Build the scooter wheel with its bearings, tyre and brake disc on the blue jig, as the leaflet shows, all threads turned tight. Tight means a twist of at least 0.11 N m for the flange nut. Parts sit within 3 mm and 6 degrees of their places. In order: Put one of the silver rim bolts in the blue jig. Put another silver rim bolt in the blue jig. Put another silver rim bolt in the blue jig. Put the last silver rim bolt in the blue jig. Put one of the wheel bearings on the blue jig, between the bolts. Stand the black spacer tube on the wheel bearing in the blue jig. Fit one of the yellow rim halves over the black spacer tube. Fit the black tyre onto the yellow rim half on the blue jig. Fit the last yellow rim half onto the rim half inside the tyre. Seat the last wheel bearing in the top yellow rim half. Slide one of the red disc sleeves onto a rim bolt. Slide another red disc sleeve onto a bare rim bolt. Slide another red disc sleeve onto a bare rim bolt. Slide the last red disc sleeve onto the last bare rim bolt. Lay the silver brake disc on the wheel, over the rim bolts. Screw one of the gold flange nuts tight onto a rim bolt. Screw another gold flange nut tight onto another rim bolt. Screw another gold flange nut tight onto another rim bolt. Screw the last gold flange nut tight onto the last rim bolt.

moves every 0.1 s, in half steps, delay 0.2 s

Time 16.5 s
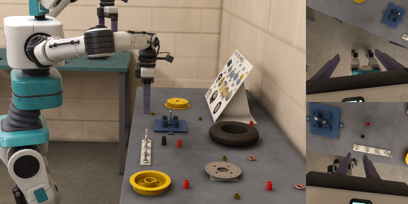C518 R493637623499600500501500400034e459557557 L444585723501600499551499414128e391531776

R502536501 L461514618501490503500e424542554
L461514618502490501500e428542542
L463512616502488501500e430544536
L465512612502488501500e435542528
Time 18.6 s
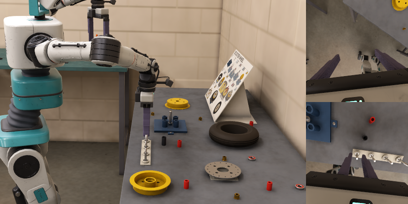C518 R493655623500600500499500400034e462562559 L428591771500600500564500423128e361549793

hold
hold
hold
hold
hold
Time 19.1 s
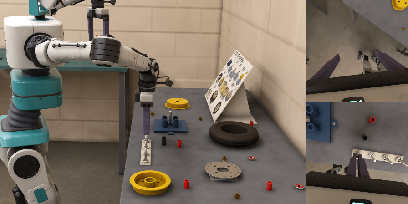C518 R493655623500600500499500400006e462562559 L428591771500600500564500423128e361549793

hold
R500464500
R500426500
R500404500e485468490
R502400504
R515406526
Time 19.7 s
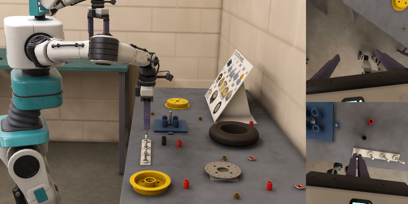C518 R493644623500600500499500400006e459558557 L428591771500600500564500423128e361549793

R532420551
R548450578 L502500501
R560480597e552472601
R564496604e549482614
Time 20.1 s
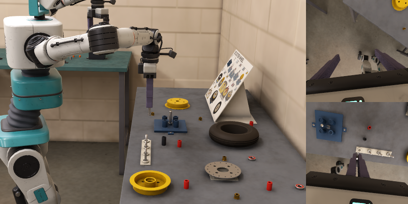C518 R498624631500600500499500400006e464551567 L428591771500600500564500423128e361549793

R566500605e542496617
R568502606e534508618
R566504605502498497500e525514622
R557516593e516522614
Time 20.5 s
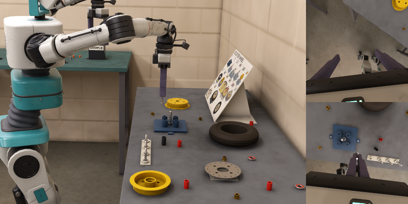C518 R512623654499600499499499400006e474549594 L428591771500600500564500423128e361549793

R549530576
R532550544
R514568516
R506570502
